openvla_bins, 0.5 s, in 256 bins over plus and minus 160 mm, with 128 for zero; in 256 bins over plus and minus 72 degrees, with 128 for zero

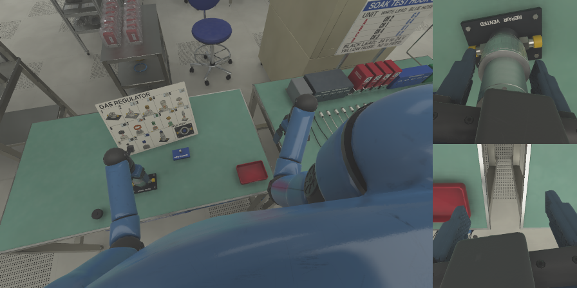R 321 -34 866, 0 49 87, 92 -34 19, 94. L -359 158 862, 0 49 87, -99 -12 6, 68. Base. Camera 916, 0 -49 -87

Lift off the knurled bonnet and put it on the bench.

128 128 128 128 128 128 255 128 128 128 128 179 220 185 128 128 128
